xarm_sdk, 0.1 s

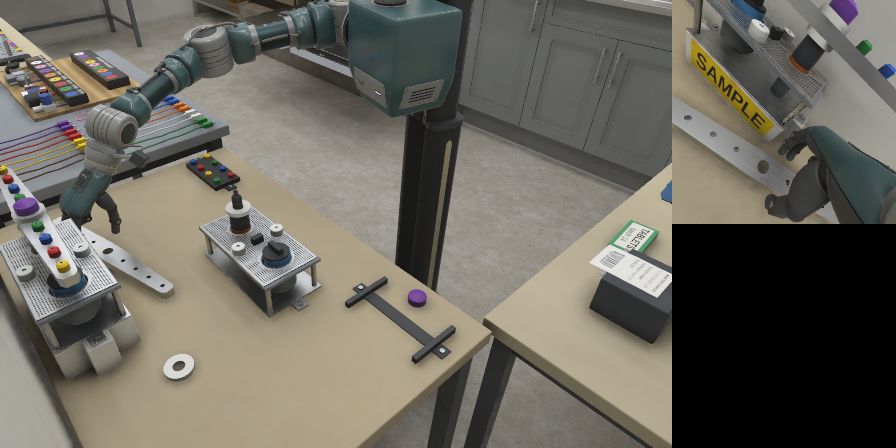R 735 24 839, -1 -1 -100, 90 44 -1, 56, tips 15 11 124, 24 82 126, 7 82 125, -10 40 66, -21 39 60. Base. Camera 666 937 1458, -36 -71 -60, -89 46 -1
arm.set_servo_cartesian([734.8, 24.2, 839.3, -179.3, 0.1, 116.0])
arm.set_gripper_position(494)
arm.move_thumb(15.0, 11.3, 124.4)
arm.move_index(24.2, 82.1, 125.8)
arm.move_middle(6.5, 82.0, 125.0)
arm.move_ring(-9.6, 39.8, 66.0)
arm.move_little(-21.5, 38.9, 59.9)
base.move(0.0, 0.0, 0.0)

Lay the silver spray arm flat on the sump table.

arm.set_servo_cartesian([734.7, 24.8, 837.3, -179.4, 0.2, 116.2])
arm.set_gripper_position(495)
arm.move_thumb(15.3, 10.6, 124.4)
arm.move_index(24.2, 82.3, 125.8)
arm.move_middle(6.5, 81.8, 125.0)
arm.move_ring(-9.7, 39.8, 65.9)
arm.move_little(-20.9, 39.6, 59.5)
